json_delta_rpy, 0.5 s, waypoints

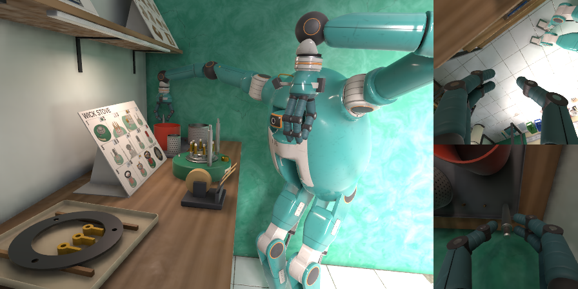R 314 -787 135, 1 -1 -100, 85 -53 1, 25, tips 0 -22 145, 12 21 147, -12 21 146. L 402 287 257, 1 0 -100, -96 -27 -1, 35, tips 0 27 145, 12 -25 146, -12 -25 147. Base. Camera 919 722 386, -53 -81 -24, -84 54 4

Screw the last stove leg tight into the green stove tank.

{"right": {"position": {"x": -0.1, "y": -0.1, "z": 0.2}, "grip": 0.08, "thumb": {"thumb_x": 0.0, "thumb_y": 7.6, "thumb_z": 0.0}, "index": {"index_x": 0.0, "index_y": -9.3, "index_z": 0.0}, "middle": {"middle_x": 0.0, "middle_y": -9.2, "middle_z": 0.0}}, "left": {"position": {"x": 0.1, "y": -0.1, "z": 0.0}, "thumb": {"thumb_x": 0.0, "thumb_y": -0.3, "thumb_z": -0.2}, "index": {"index_x": 0.0, "index_y": 0.5, "index_z": -0.1}, "middle": {"middle_x": 0.0, "middle_y": -0.1, "middle_z": -0.1}}}
